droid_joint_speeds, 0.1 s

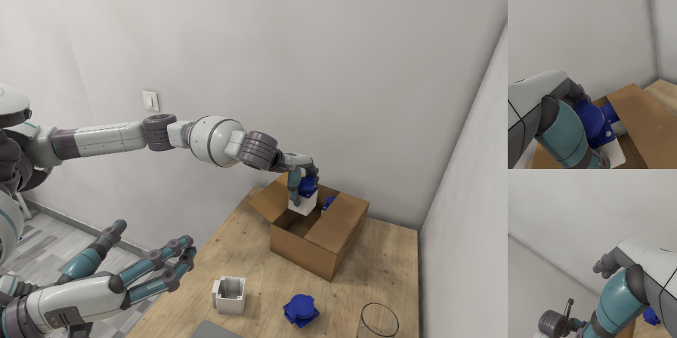R joints 23 44 60 140 75 -57 91, 503 -465 377, 70 72 4, 71 -70 10, 119, tips 21 -14 152, 30 130 154, 6 130 155. L joints 125 -4 -80 60 38 -93 95, 944 -206 196, 29 -6 -96, -81 -54 -21, 77, tips 22 -10 154, 30 -108 155, 6 -107 155. Torso joints 368. Camera 548 -845 715, 29 81 -51, 94 -33 1

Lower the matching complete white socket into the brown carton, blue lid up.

[0.02, 0.03, 0.02, -0.01, 0.01, -0.01, 0.03, 0.00, 0.000, 0.000, 0.000, 0.000, 0.000, 0.000, 0.000, 0.000, 0.000, 0.09, -0.05, -0.29, -0.11, 0.21, 0.18, 0.14, 0.48, 0.000, 0.000, 0.000, 0.000, 0.000, 0.000, 0.000, 0.000, 0.000, -0.016]
